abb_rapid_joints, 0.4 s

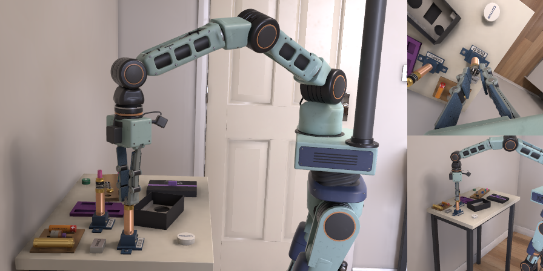R joints -57 60 -21 55 19 68 162, 473 488 128, 0 0 -100, -84 55 0, 21. Torso joints 441. Base. Camera 104 1507 498, 18 -96 -21, -98 -20 3
MoveAbsJ [-57.1,59.8,-20.6,54.9,19.1,68.0,162.2], vmax, fine, tool0;
g_MoveTo 20.7;
Set_torso [440.7];
Set_base [0.0,0.0,0.0];

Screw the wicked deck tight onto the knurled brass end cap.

MoveAbsJ [-56.9,59.9,-20.2,54.9,18.7,67.9,160.2], vmax, fine, tool0;
g_MoveTo 29.4;
Set_base [-0.3,0.1,0.0];
